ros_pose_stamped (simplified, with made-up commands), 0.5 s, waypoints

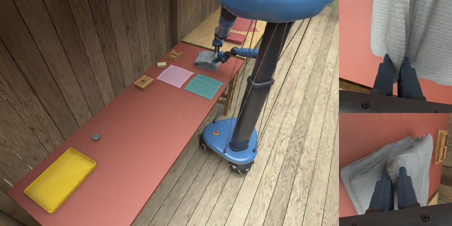R 445 90 890, 49 58 -65, 37 54 76, 12. L 577 5 895, -3 -2 -100, 60 80 -3, 13. Base. Camera -1140 914 2055, 67 -16 -73, -26 -96 -3
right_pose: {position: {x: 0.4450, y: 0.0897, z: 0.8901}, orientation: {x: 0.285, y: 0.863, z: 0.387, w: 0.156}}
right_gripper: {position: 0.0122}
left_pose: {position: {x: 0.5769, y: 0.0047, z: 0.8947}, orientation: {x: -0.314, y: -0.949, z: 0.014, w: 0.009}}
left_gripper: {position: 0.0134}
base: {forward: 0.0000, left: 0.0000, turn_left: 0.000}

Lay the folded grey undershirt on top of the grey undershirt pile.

right_pose: {position: {x: 0.4343, y: 0.0790, z: 0.8811}, orientation: {x: 0.286, y: 0.862, z: 0.388, w: 0.158}}
right_gripper: {position: 0.0066}
left_pose: {position: {x: 0.5649, y: -0.0076, z: 0.8847}, orientation: {x: -0.316, y: -0.949, z: 0.006, w: 0.009}}
left_gripper: {position: 0.0074}
